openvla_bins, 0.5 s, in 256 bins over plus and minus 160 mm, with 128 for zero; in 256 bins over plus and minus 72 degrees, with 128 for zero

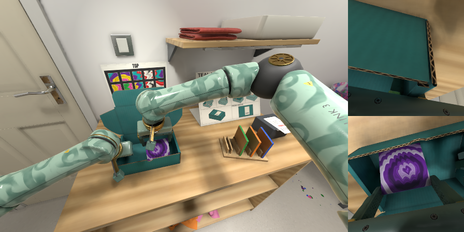R -72 102 478, -6 64 77, -97 14 -19, 95. L -218 161 500, -12 38 92, -97 14 -18, 9. Base. Head -15 36. Camera 445, 0 -81 -59

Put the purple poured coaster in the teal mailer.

123 143 168 128 128 128 213 128 128 128 128 128 128 18 128 128 128 128 128
